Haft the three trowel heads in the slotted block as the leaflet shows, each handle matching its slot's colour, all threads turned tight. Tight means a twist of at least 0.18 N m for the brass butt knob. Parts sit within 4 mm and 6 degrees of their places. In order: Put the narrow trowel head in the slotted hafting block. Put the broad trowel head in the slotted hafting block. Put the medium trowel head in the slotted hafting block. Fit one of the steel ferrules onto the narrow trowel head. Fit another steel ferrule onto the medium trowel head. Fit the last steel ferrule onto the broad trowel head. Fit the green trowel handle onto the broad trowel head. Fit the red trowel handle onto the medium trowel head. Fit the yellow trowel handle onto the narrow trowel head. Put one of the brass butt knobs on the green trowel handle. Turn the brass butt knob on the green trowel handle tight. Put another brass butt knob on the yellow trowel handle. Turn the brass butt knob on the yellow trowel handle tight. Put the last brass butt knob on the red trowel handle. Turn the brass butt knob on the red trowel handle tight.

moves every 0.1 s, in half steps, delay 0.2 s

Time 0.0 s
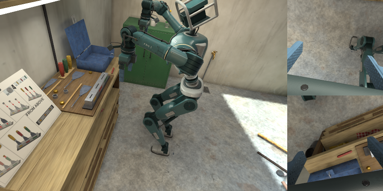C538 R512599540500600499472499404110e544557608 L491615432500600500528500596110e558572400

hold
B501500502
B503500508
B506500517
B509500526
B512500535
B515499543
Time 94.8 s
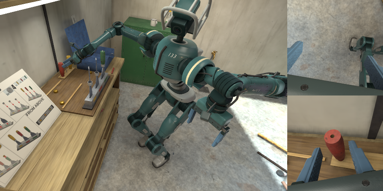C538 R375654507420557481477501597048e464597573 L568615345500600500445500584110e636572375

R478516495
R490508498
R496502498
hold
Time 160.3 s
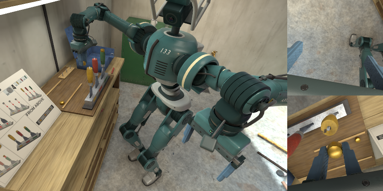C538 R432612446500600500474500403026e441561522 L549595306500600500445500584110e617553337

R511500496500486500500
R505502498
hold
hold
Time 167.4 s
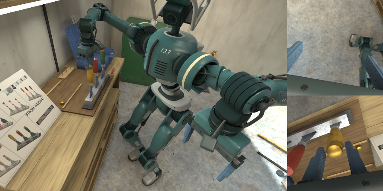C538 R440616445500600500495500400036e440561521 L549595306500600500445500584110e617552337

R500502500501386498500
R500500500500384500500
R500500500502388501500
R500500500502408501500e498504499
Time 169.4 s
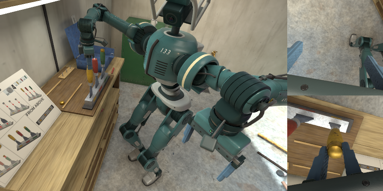C538 R440616445500600500526500403026e440562520 L549595306500600500445500584110e617552337

R500500500500616500500
R502500501500616500500e503490499
R502502501500616500500
R502502501500616500500
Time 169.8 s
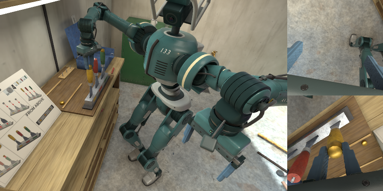C538 R440616445500600500446500416026e440560520 L549595306500600500445500584110e617552337

R502502501501616498500e503488497
R501502498499614497500
R501500498498614499500
R502500501500616500500e503488499
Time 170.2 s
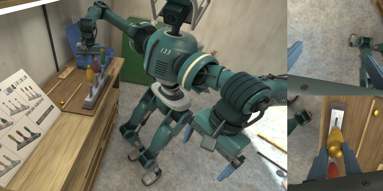C538 R440616445500600500401500484026e441558520 L549595306500600500445500584110e617553337

R502502501500616500500
R501502498500616500500
R501502498500616500500e504486500
R500502500500614500500
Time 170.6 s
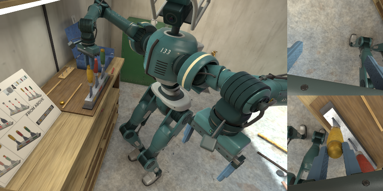C538 R441616445500600500421500561026e442556520 L549595306500600500445500584110e617552337

R500502500500616500500
R500502500500616500500e504486500
R499502502500616500500
R501502503500614500500
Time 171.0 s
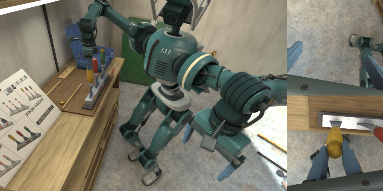C538 R441616444500600500492500600026e443553520 L549595306500600500445500584110e617553337

R502502501501616498500e505482494
R502502501501612498500
R500500500501592498500
R500500500503566499500
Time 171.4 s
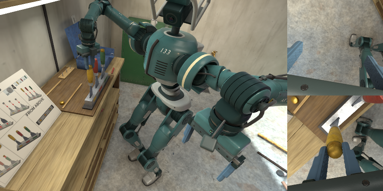C538 R441617445500600499576501565026e444549519 L549595306500600500445500584110e617552337

R500500500501536498500
R502500501500514500500
hold
R500500500
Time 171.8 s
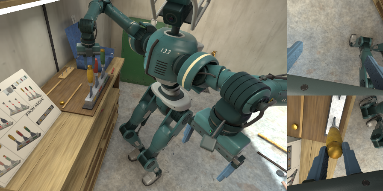C538 R441617445500600500595500530026e444548519 L549595306500600500445500584110e617552337

R498500499501496498510
R500500500501478498500
R500500500500452500500
R500500500500422500500e497506501
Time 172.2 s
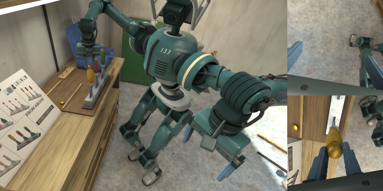C538 R441617445500600500595500530026e444549519 L549595306500600500445500584110e617552337

R500500500500398500500
R500500500500388500500
R500500500500384500500e497512503
R500500500502384501500
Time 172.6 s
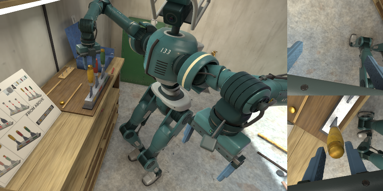C538 R441617445500600500560500580036e443551520 L549595306500600500445500584110e617552337

R500500500500384500500
R500500500500386500500
R500500500500384500500e497510501
R500500500500386500500
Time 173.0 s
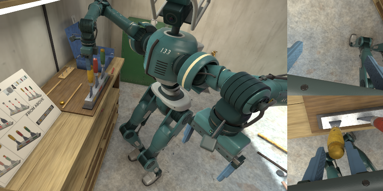C538 R441617445500600500482500598036e442554520 L549595306500600500445500584110e617552337

R500498500500386500500
R498500499502384501500
R500500500502384501500e496506498
R500500500501386498500
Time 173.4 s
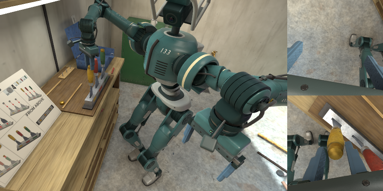C538 R441616445500600499415500553036e441557520 L549595306500600500445500584110e617553337

R500500500501384498500
R499500502500386500500e498510499
R500500500500386500500
R500500500500384500500
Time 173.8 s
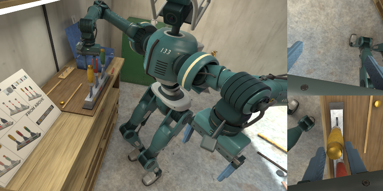C538 R441616444500600500401500483036e441558520 L549595306500600500445500584110e617552337

R500500500500384500500e498506499
R500500500502384501500
R500498500502384501500
R500500500503384499500
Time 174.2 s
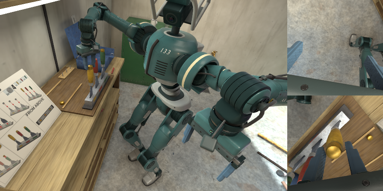C538 R441616445500600500446500416036e440560520 L549595306500600500445500584110e617552337

R498500499501386498500e498506499
R500500500501386498500
R500500500500386500500
R499500502500384500500e499508502
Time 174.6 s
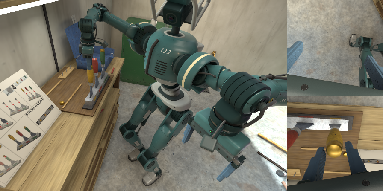C538 R441616444500600500535500406036e440562520 L549595306500600500445500584110e617552337

R500500500500388500500
R500500500502408501500
R500500500502432501500
R500500500500462500500
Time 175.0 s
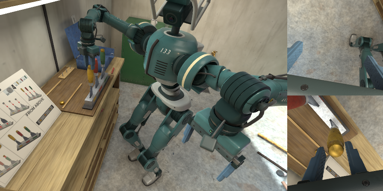C538 R441616445500600500592500460036e439564520 L549595306500600500445500584110e617552337

hold
hold
hold
R500500500500524500464
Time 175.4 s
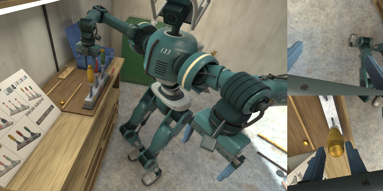C538 R441616445500600500599500483036e439564520 L549595306500600500445500584110e617552337

R500500500500550500500e503490499
R500500500500580500500
R500500500500602500500
R501500498500612500500e501490498
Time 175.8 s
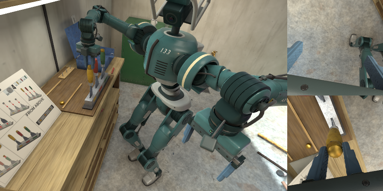C538 R441616445500600500592500460026e440563520 L549595306500600500445500584110e617553337

R503500499498616499500
R503500499498616499500
R500500500500614500500e503490503
R500500500500616500500
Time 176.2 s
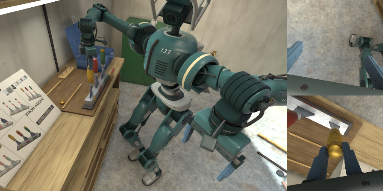C538 R441616444500600500544500410026e440562520 L549595306500600500445500584110e617552337

R500500500499614502500
R502500501499614502500e504490502
R502500501500616500500
R502500501500616500500
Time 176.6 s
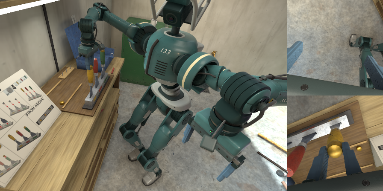C538 R441616444500600500455500411026e440560520 L549595306500600500445500584110e617553337

R500500500500614500500e503488499
R500500500500616500500
R501500498498616499500
R503502499498616499500e504488500
